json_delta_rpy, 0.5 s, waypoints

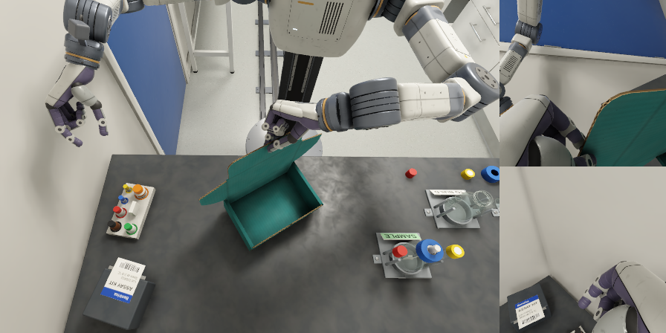R 633 -441 1159, 49 41 -77, 64 -76 0, 22, tips 15 21 124, 15 73 126, 7 43 74, -10 40 66, -21 39 59. L 575 -71 1141, 44 -46 -77, 73 68 0, 0, tips 15 -41 124, 17 -53 125, 6 -45 63, -10 -42 57, -22 -41 51. Base. Camera 892 -65 1638, -46 -7 -89, -18 98 1

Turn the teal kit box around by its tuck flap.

{"right": {"position": {"x": -0.1, "y": -0.2, "z": 0.0}, "thumb": {"thumb_x": -0.1, "thumb_y": -0.4, "thumb_z": 0.0}, "index": {"index_x": -0.1, "index_y": -0.2, "index_z": 0.0}, "middle": {"middle_x": 0.0, "middle_y": 0.1, "middle_z": 0.2}, "ring": {"ring_x": -0.1, "ring_y": -0.1, "ring_z": 0.0}, "little": {"little_x": -0.1, "little_y": 0.0, "little_z": -0.3}}, "left": {"position": {"x": 24.3, "y": -20.5, "z": 0.9}, "rotation": {"roll": -0.1, "pitch": -0.2, "yaw": 37.0}, "thumb": {"thumb_x": 2.4, "thumb_y": -23.6, "thumb_z": -11.4}, "index": {"index_x": 3.7, "index_y": 22.3, "index_z": -11.4}, "middle": {"middle_x": 0.0, "middle_y": -0.1, "middle_z": -0.3}, "ring": {"ring_x": 0.0, "ring_y": -2.0, "ring_z": -1.0}, "little": {"little_x": 0.4, "little_y": -0.2, "little_z": -0.3}}}
